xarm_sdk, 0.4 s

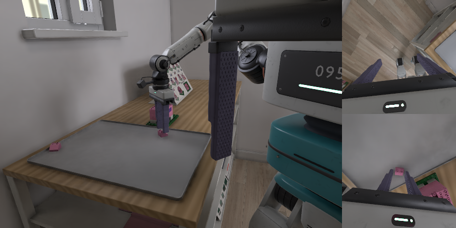R 236 -525 39, 0 0 -100, 1 -100 0, 42. L 428 104 263, 0 0 -100, 0 -100 0, 128. Base. Camera 582 201 386, -44 -83 -34, -88 48 -3
right.set_servo_cartesian([236.0, -524.6, 39.4, 179.8, 0.0, 0.8])
right.set_gripper_position(281)
left.set_servo_cartesian([428.1, 104.1, 263.5, 180.0, 0.0, 0.0])
left.set_gripper_position(850)
base.move(0.0, 0.0, 0.0)

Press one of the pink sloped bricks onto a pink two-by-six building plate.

right.set_servo_cartesian([236.4, -525.1, 23.9, 179.7, -0.1, 0.8])
left.set_servo_cartesian([428.2, 104.0, 263.5, 180.0, 0.0, 0.0])
